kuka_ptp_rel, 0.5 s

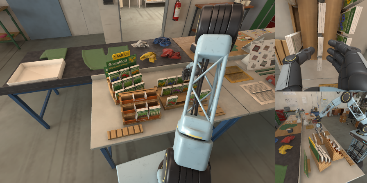R joints 30 39 -12 93 15 46 -47, 642 -448 164, 8 0 -100, 100 -5 8, 41, tips 0 -33 176, 30 31 179, 0 31 178, -30 31 178. Torso joints 507. Base. Camera 17 181 858, 66 -19 -73, -28 -96 0

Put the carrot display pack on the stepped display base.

PTP_REL {A1 0.11, A2 2.12, A3 0.18, A4 0.17, A5 0.02, A6 -1.62, A7 0.19}
GRIP(24.5)
SET_thumb({thumb_x 0.0, thumb_y 10.1, thumb_z -0.5})
SET_index({index_x 0.0, index_y -9.7, index_z -0.6})
SET_middle({middle_x 0.0, middle_y -8.5, middle_z -0.6})
SET_ring({ring_x 0.0, ring_y -8.8, ring_z 0.0})
